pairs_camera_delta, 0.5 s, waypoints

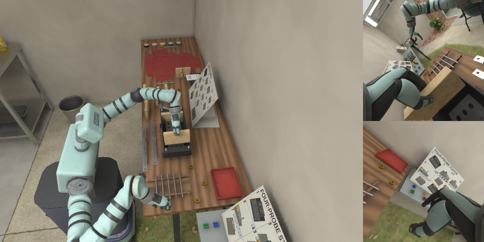R -85 378 994, 0 70 72, 98 16 -15, 31, tips 13 9 104, 13 69 105, 5 37 62. L -29 63 1271, 8 72 68, -14 -67 73, 14, tips 12 -25 104, 17 -52 105, 4 -53 106. Base. Camera 2026, 0 -70 -72

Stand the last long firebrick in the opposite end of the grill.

R: position x=+0 y=+0 z=+0 grip=+1 thumb thumb_x=+0 thumb_y=+0 thumb_z=+0 index index_x=+0 index_y=+0 index_z=+0 middle middle_x=+0 middle_y=+0 middle_z=-1 | L: position x=-1 y=+8 z=+8 rotation rx=+0.5 ry=-0.4 rz=-2.4 grip=-14 thumb thumb_x=+3 thumb_y=-24 thumb_z=-9 index index_x=-1 index_y=+13 index_z=-5 middle middle_x=+0 middle_y=+8 middle_z=-4 | base forward=+0 left=+0 turn_left=+0.0
